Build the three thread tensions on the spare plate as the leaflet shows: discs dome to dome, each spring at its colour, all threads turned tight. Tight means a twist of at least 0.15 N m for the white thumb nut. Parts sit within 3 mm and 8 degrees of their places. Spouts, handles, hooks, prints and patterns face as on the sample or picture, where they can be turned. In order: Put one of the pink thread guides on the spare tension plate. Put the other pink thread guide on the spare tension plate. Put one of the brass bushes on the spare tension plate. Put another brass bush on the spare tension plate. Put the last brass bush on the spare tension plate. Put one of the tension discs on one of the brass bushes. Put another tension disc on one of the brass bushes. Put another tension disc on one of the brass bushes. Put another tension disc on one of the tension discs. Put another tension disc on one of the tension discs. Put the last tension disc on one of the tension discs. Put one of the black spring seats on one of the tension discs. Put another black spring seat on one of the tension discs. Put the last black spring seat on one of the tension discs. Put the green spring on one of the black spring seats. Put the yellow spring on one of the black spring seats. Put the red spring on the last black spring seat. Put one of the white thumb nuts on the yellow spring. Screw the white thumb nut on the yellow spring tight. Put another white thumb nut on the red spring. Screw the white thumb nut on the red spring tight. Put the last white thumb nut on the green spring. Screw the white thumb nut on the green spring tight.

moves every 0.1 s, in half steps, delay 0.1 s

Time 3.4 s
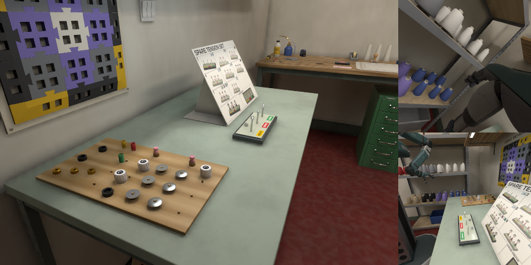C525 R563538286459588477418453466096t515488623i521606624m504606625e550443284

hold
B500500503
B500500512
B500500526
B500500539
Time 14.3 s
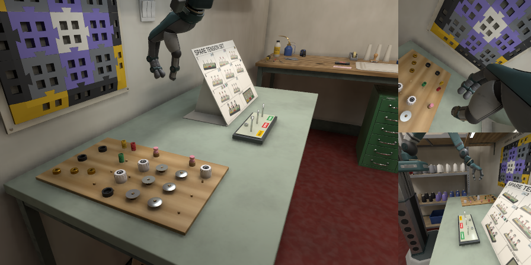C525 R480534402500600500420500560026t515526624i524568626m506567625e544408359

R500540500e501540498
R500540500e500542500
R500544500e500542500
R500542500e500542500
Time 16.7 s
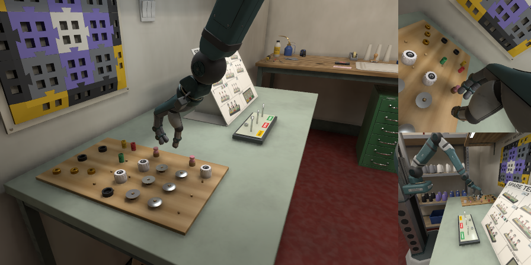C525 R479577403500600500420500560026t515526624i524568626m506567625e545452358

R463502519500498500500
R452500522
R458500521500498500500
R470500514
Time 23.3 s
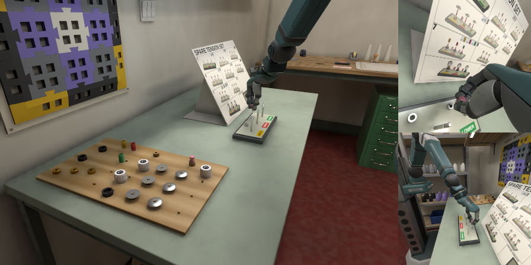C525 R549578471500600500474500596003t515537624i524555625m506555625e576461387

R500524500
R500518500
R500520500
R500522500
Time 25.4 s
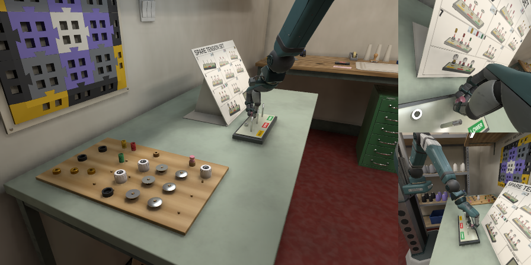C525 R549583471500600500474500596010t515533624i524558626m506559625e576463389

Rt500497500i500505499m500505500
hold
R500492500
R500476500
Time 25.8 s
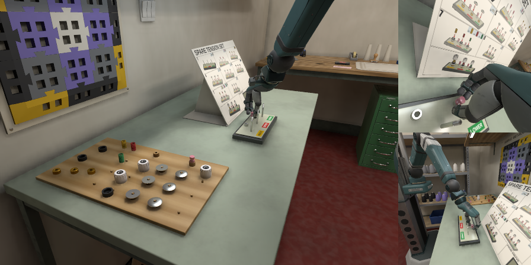C525 R549583471500600500474500596022t515529624i524566625m506565625e576463389

R499448497t500498500i500502500m500502500
R498420495
R483422476500496500500t500498500
R460452443500490500500
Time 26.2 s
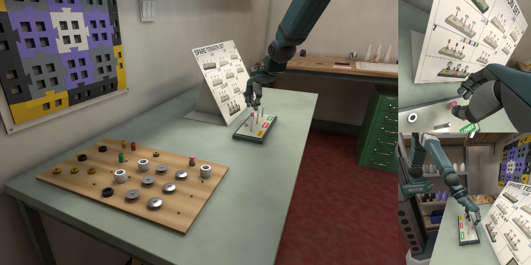C525 R549570470500600500473500596025t515527624i524567625m506567625e577454382

R442482417498484499500
R436498408498482499500
R434502407500482500500
R434504407500480500500
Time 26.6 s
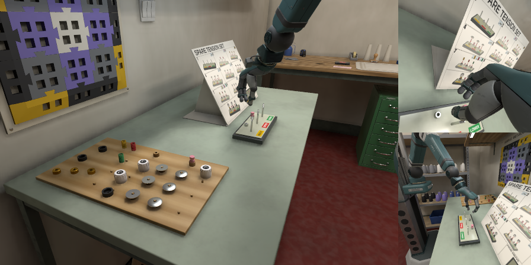C525 R538566453500600500463500593026t515527624i524567625m506567625e573447373

R432504406498480499500
R431504403498480499500
R431504403499478502500
R431504403500478500500
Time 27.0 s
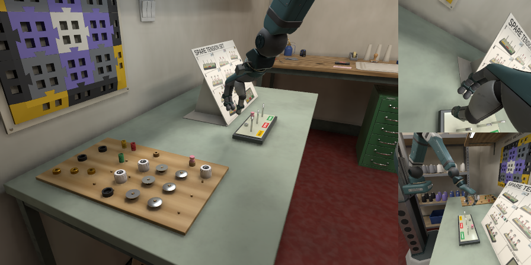C525 R524567434500600500449500586026t515527624i524567625m506567625e567443365

R432504406498476499500
R430504405498476499500
R430504405499476502500
R431504403499476502500
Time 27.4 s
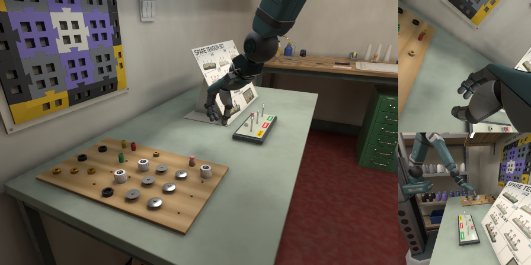C525 R511568414501600500435500576026t515527624i524567625m506567625e562441358

R436516408499476502500
R443538418498478499500
R458550442498484499500
R477548470
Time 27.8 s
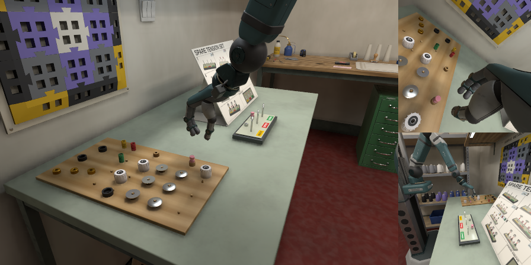C525 R499573397501600500424501564026t515527624i524567625m506567625e554444355

R490532488
R496514495
R499504497
hold
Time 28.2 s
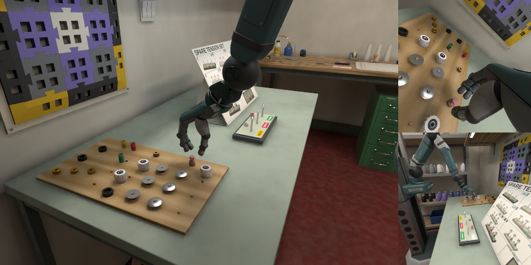C525 R497579395501600499422501563026t515527624i524567625m506567625e551447356

R500500500
R496504503
R494512503
R491520504
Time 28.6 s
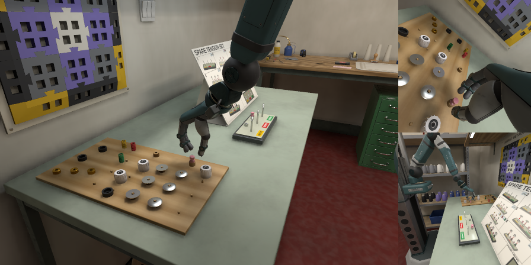C525 R497580395501600499423501563026t515527624i524567625m506567625e550448357

R494526503
R496526503
R497522501
R498514499502500501500
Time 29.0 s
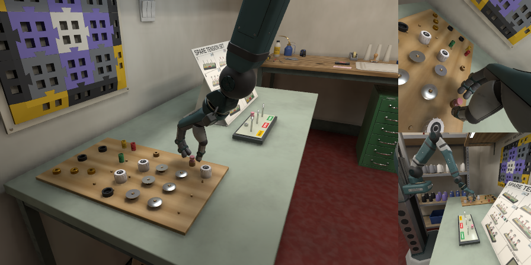C525 R495585396501600499422501563026t515527624i524567625m506567625e547451359

R500506500
hold
hold
Rt500506500i500496500m500495500
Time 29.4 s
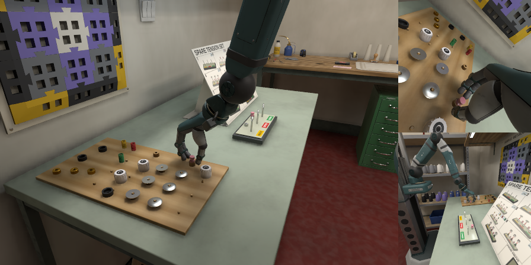C525 R495586396500600500422500563026t515527624i524567625m506567625e546452359

hold
Rm500495500
Rt500505500i500496500m500495500
Rt500504500m500495500
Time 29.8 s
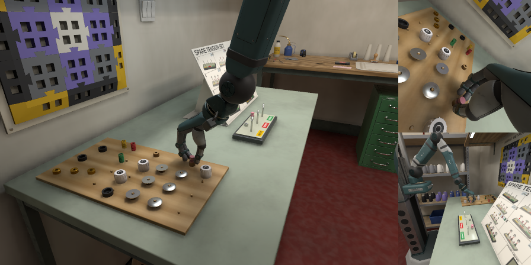C525 R495586396500600500422500563014t515533624i524563625m506561625e546452359

Rt500504500i500496500m500495500
Rt500501500i500496500m500495500
Rt500499500i500496501m500499500
Ri499496500
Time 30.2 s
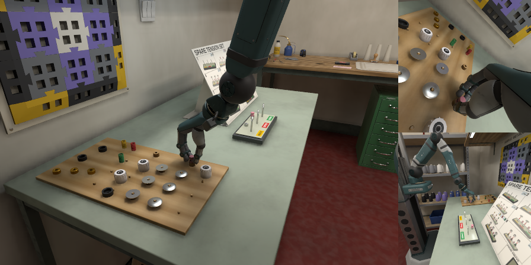C525 R495586396500600500422500563008t515534625i524558626m507557626e546452359

Ri499494500
Ri500494500
Rt500505499i500499499m500498499
Rt501511497i499498498m500495498
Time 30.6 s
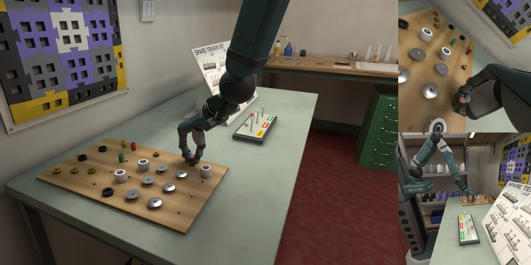C525 R495586396500600500422500563007t515533625i524554626m507557626e546452359

Rt502516495i498496497m499493497
Rt501511496m499494497
Rt501510497
hold
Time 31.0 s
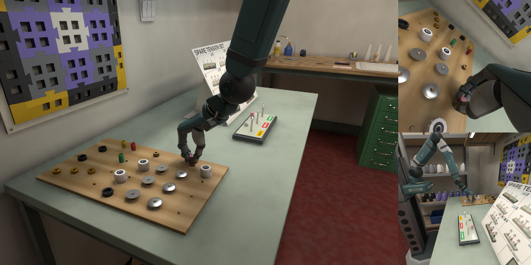C525 R495586396500600500422500563005t515536624i524555625m506557625e546452359

hold
R500482500
R502462501
R507430508500502500500
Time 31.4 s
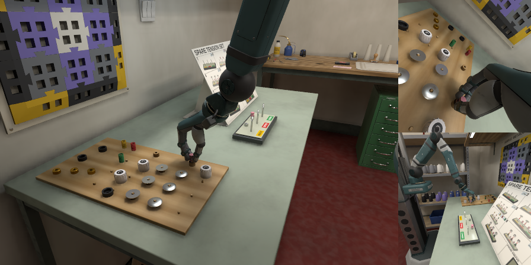C525 R495582396500600500422500563004t515536624i524555625m506556625e548449358

R515410519500506500500
R535422545500512500500t501510497m500494498
R555450572498520499500
R566478589498524499500m500495498
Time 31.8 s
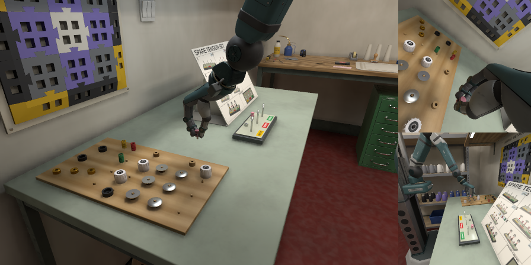C525 R502567404500600500428500570004t515536624i524555625m506556625e559440354

R572492594500526500500t501511496i499494498m500494497
R576500596500526500500t502513496i499493498m500493497
R576500596500526500500t502514495m500493496
R578502597501524498500i498493497
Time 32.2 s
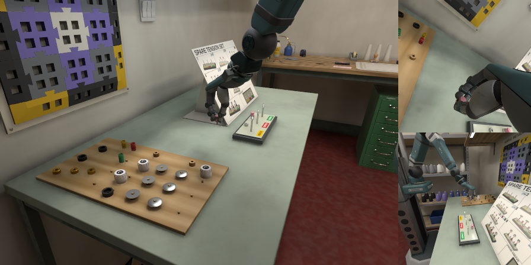C525 R516566423500600499443501582004t516536624i524555625m507556625e565441361

R578500597501524498500
R578500597502524501500t501514495
R577502594502522501500
R573514590503520499500
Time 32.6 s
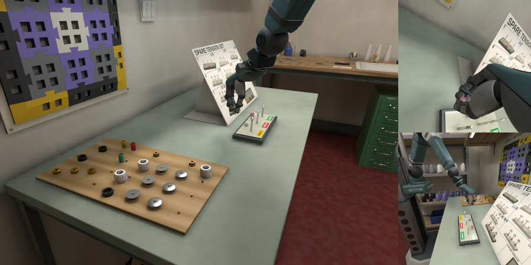C525 R532566443500600499457501591004t516537624i524555625m507556625e571445370

R565528579501516498500
R543538552500510500500
R519538524
R506524505502502501500t501512496i499494498m499494497
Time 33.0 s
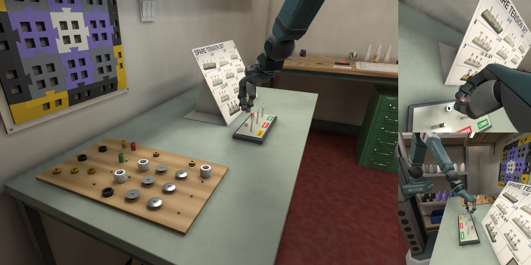C525 R540573454500600499465501594004t516537624i524555625m507556625e573451378

Rt500509497i499495498m499495498
hold
hold
R501512498
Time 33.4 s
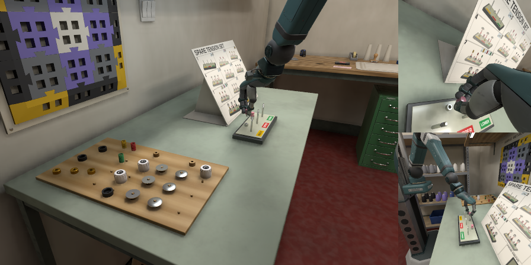C525 R541574454500600500466500594004t515536624i524555625m506556625e573452379

R501524498
R503532499
R500530500
R500526500
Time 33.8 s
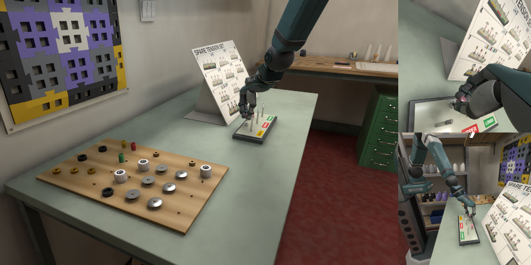C525 R541580454500600500466500594004t515536624i524555625m506556625e572455381

R500520500
R500516500
R501518498t501511496m500494497
R501522498t501513496i499494498
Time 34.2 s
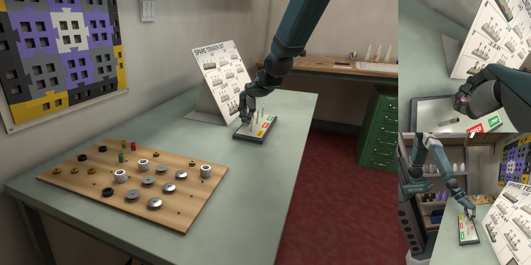C525 R541583454500600500466500594004t515536624i524554625m506555624e572457383

R501522498t502515495i498494498m500494497
R501520498m500495498
hold
Rm500494499
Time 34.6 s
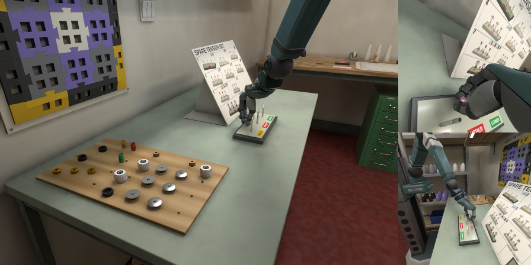C525 R541583455500600501466499594004t515536624i523554625m506555623e571458383

hold
hold
Rt501512496i499496498m500497499
Rt500507498i500498499m500499500
hold
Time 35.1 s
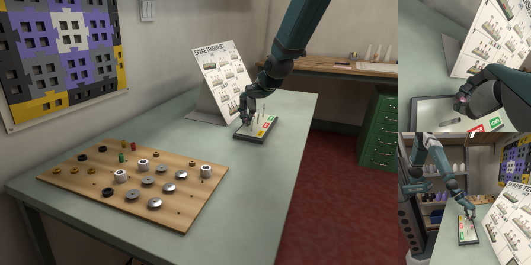C525 R541584455500600501466499594005t515535624i523554625m506555624e572458383

R497514496
R499504497t501509498m500496500
R499496497t501510498i499497500m499496499
R498492499t501511497i499496499m499494498
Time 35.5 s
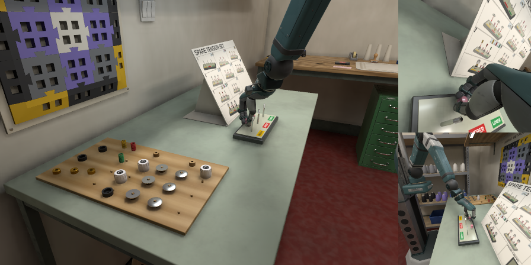C525 R541584454500600500466500594006t515535624i524555625m506556625e572458383

R498490499t501511496i499495498
Rt501512496i499494498m500493497
Rt502513496m500492496
hold
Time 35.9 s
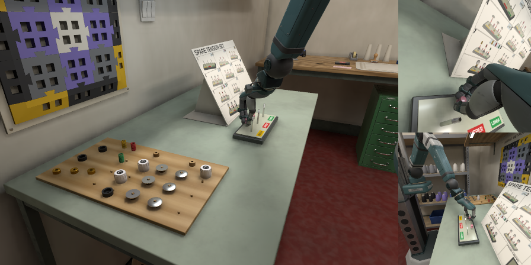C525 R541583454500600500466500594004t515536624i524555625m506556625e572457383

Rt502514495i498493497m500491495
Rt501508498i499496499m500495498
Rt500501500i499500500m500499500
Rt500498500i500502500m500502500
Rt500496500i500504500m500504500
Rt500493500i501510500m500509500
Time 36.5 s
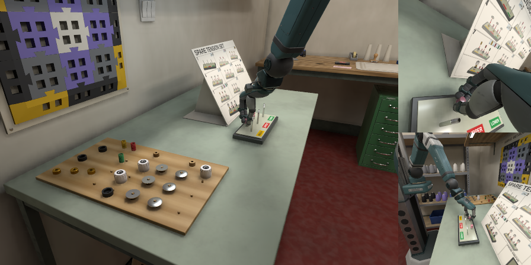C525 R541583454500600500466500594008t515534625i524556625m506557626e572457383

Rt500494500i500510500m500508500
Rt500497500i500506500m500505500
Rm500501500
R500496500t500501500
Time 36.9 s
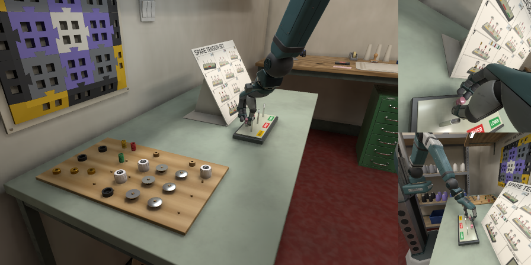C525 R541583454500600500466500594022t515528625i524565625m506566626e572457383

R500484500
R500464500
R500444500
R500438500
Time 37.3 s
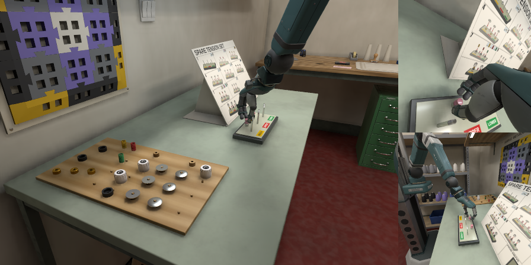C525 R541578454500600500466500594021t515529625i524565625m506565626e573453379

R501450498
R501470498
R500488500
hold
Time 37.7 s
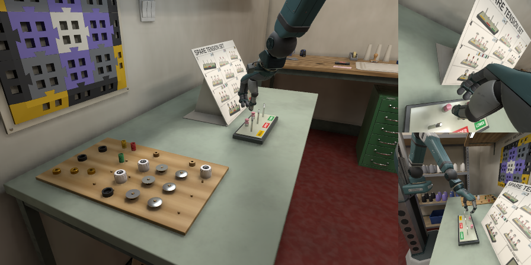C525 R541569454500600500466500594021t515529625i524565625m506565626e574448375

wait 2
Rt500499500i500501501m500499500
Rt500491501i499510502m499494496
Rt499477502i497525502m499481478
Rt500466500i495532499m499481463
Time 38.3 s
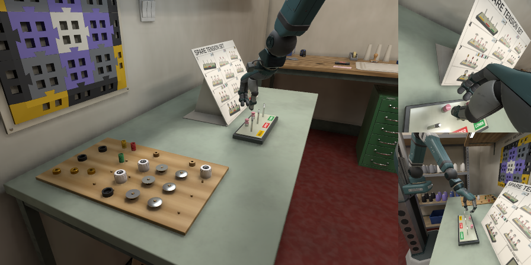C525 R541568454500600500466500594032t515519626i523577628m504556618e574449375

Rt500469497i495529496m502489461
Ri494516496m501497473
Rt500491498
Rm500499494
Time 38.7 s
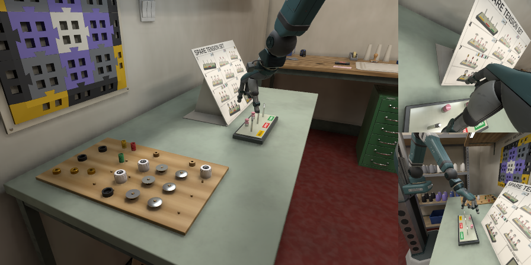C525 R541568454500600500466500594070t515489623i516605624m506544577e574449375

hold
R493500496500498500500t500511501i499490501
R481500488500496500500t500514501i500489501
R461502475499494502500t500514501i500487499
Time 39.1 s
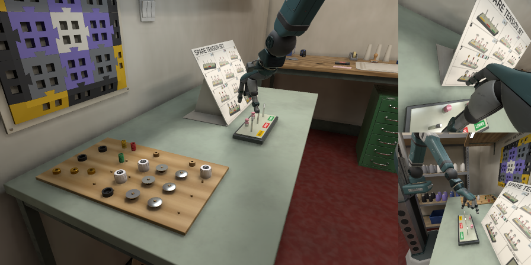C525 R539569453500600500464500593059t515495624i515596625m506543574e574448375

R435502459499488502500i500487490
R417504447499484502500i500485483
R407504440498482504500t500500497i501489485
R404504438498482504500t500504493i501491492
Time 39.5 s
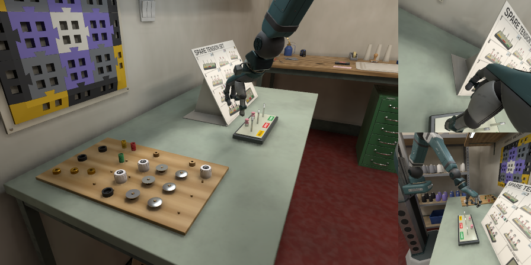C525 R524569443498600499455500589041t515504624i516577610m506543574e567448372

R402504437498482504500t500510485i501491498
R402506437498482504500t501510484i501495500
R401504439498482504500t501510488i501496500
R401504439496484503500t501509495i500498500
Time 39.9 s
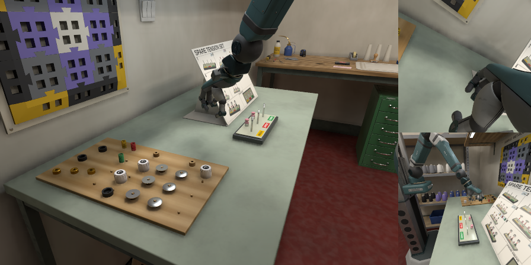C525 R504570431497600498444500583025t516516608i517570608m506543574e559449367

R402504437496484503500i500499500
R403504436498484504500t499500499i500497499m500500499
R403504436498484504500t500498500i500499500m500501500
R402504437498484504500t500502500
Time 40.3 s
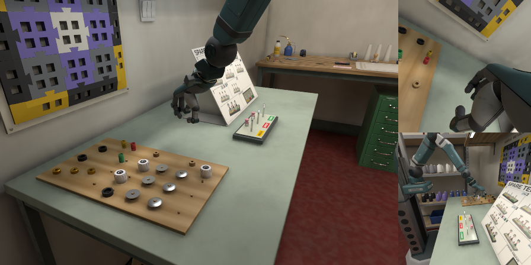C525 R484571418495600495434501575020t516521606i517567607m506543574e550451363

R402504437498484504500t501503500i500501500m500500501
R405504436496486503500
R405504436496486503500t500503499i500497499m500500499
R403504436498486504500t500502500i500500501m501500500
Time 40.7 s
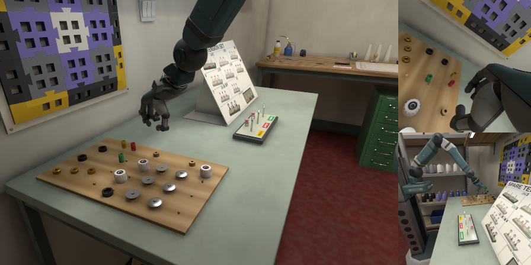C525 R464572406494600492426501567016t517524606i517568607m506544574e541456358

R403504436498486504500t500502500i500498500m500500499
R405506436498486504500i500501500m500500501
R405510439498488504500i500501500
R413526443498490504500
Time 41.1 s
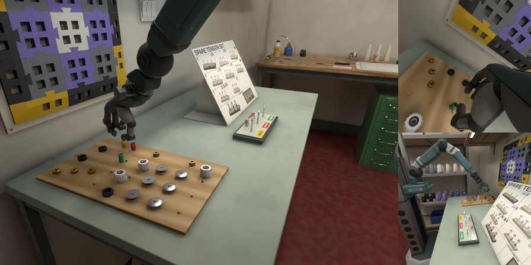C525 R444573393493599490420501560014t517526606i517567608m506544574e532463353

R430552452499492502500t500499500
R452564466499494502500
R477556483
R492536494
